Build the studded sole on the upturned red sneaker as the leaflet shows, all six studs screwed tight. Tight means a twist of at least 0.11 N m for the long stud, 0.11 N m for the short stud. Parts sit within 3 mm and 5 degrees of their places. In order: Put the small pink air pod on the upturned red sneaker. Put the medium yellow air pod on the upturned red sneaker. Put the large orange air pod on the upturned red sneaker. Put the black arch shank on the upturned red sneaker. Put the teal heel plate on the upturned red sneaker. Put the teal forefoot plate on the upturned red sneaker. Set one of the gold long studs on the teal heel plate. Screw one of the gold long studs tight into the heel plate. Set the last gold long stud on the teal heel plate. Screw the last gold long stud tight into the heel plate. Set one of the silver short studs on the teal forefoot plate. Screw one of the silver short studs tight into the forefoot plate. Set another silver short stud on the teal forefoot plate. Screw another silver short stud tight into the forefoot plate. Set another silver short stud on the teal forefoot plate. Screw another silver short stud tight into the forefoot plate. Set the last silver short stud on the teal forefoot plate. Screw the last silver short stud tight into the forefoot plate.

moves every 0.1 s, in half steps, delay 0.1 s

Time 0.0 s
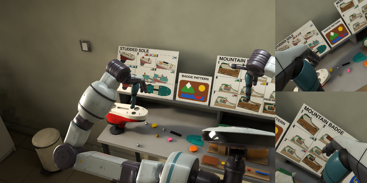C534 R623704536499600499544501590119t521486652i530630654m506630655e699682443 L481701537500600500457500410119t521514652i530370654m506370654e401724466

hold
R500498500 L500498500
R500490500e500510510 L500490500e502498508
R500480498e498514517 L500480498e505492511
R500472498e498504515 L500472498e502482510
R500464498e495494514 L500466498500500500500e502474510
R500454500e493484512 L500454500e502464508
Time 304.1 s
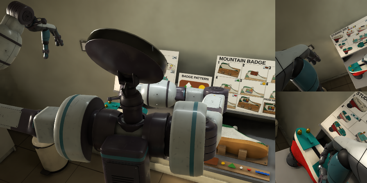C534 R461752573500600499494501600001t520542634i530572636m509556592e574699513 L381633561500600500476500403119t521514652i530370654m506370654e315651471

Rt504501499i498500499
Rt503498499i499502499
Rt502497499i499504499
Rt499497499i501503499
Rt494499500i506501500
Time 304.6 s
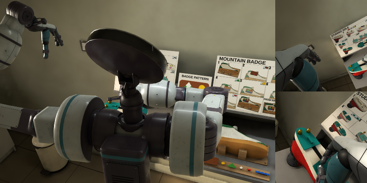C534 R460752572500600499494501600005t524540634i527574635m509556592e574699514 L381633561500600500476500403119t521514652i530370654m506370654e315651471

Rt490503500i510497500
Rt489505500i511495500
Rt493506500i506494500
Rt499506499i500494499
Rt504507498i496493498
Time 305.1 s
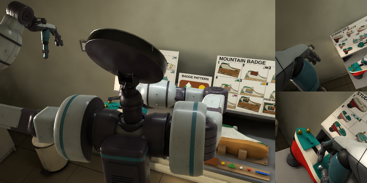C534 R460752572500600499494501600000t512543633i539571635m509556592e574699514 L381633561500600500476500403119t521514652i530370654m506370654e315651471

Rt506508498i495493497
Rt506505498i496495498
Rt507505498i496496498
Rt508505497
Rt508505497i496496497
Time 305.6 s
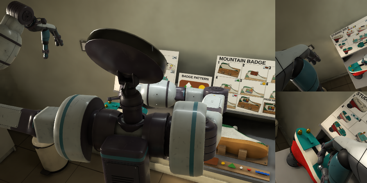C534 R460752573500600499494501600000t514544634i535569636m509556592e574698514 L381633561500600500476500403119t521514652i530370654m506370654e315651471

Rt508505497i495496497
Rt508506497
Rt508506496i496495496
hold
Rt507507496i499494497
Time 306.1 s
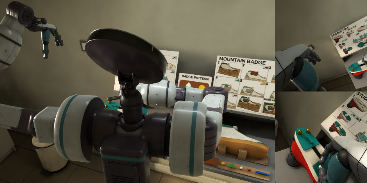C534 R460752573500600499494501600002t520542634i529572636m509556592e574699513 L381633561500600500476500403119t521514652i530370654m506370654e315651471

Rt503500499i499501499
Rt502497499i499504499
R497502499i500504499
Rt496498500i504502500
Rt491501500i509498500
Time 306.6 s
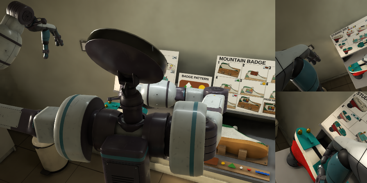C534 R460752572500600499494501600007t524539633i527576635m509556592e574699513 L381633561500600500476500403119t521514652i530370654m506370654e315651471

Rt488505500i511495500
Rt491506500i508494500
Rt497506499i503494499
Rt502507499i497494499
Rt506508498i495493498
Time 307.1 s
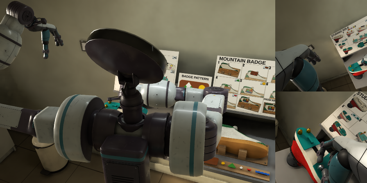C534 R460752572500600499494501600000t512544633i539570635m509556592e574699513 L381633561500600500476500403119t521514652i530370654m506370654e315651471

Rt506506499
hold
Rt507505498i496496497
Rt508504497i495496497
Rt509504497i495496497
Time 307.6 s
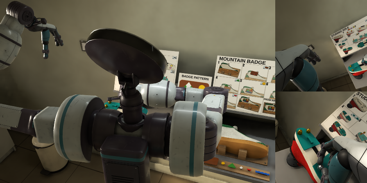C534 R460752572500600499494501600000t514545634i536569636m509556592e574699513 L381633561500600500476500403119t521514652i530370654m506370654e315651471

Rt508505496i495495496
Rt508506496i496495496
Rt508507497i497495497
hold
Rt504501499i499500499
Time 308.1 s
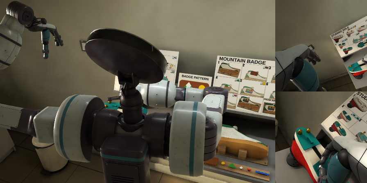C534 R460752573500600499494501600002t521541634i528572636m509556592e574699513 L381633561500600500476500403119t521514652i530370654m506370654e315651471

Rt503498499i499503499
Rt502497499i499504499
Rt498497499i502503499
Rt493499500i507500500
Rt489503500i510496500
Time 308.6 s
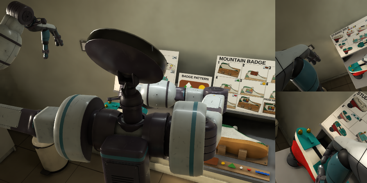C534 R460752572500600499494501600007t524539633i527576635m509556592e574699513 L381633561500600500476500403119t521514652i530370654m506370654e315651471

Rt489505500i510494500
Rt494506500i505494500
Rt500507499i499494499
Rt505508499i495493498
Rt506507498i495493497
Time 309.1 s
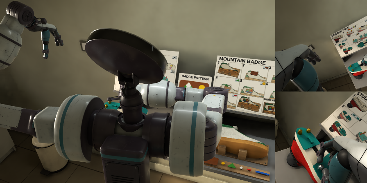C534 R460752572500600499494501600000t512545633i538569635m509556592e574699513 L381633561500600500476500403119t521514652i530370654m506370654e315651471

Rt507505499i497495498
Rt507505498i497495497
Rt508505498i496496497
Rt508505497i495496497
Rt509505497i495496497
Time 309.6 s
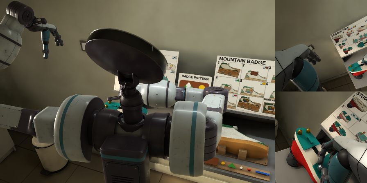C534 R460752572500600499494501600000t515544634i535570636m509556592e574699513 L381633561500600500476500403119t521514652i530370654m506370654e315651471

Rt508505496i495495496
Rt508506496
Rt507507496
Ri500494497
Rt503499499i499502499
